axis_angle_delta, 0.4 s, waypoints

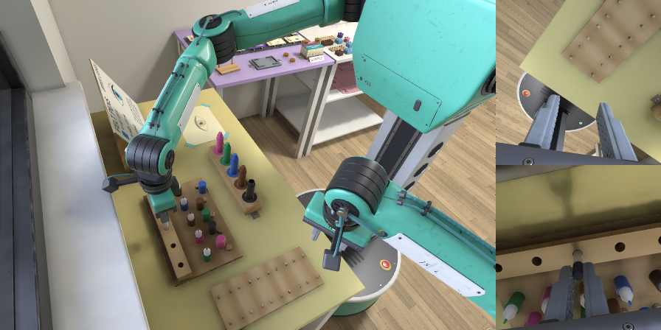R 720 -101 89, 0 0 -100, -8 -100 0, 11. L 477 190 201, -17 -8 -98, 43 -90 0, 40. Base. Camera 812 344 733, -41 -55 -72, -85 53 8

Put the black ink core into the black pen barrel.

right position: -0.3 0.1 2.8; gripper: 0.8
left position: 0.0 0.0 0.0
base: 0.0 0.0 0.0
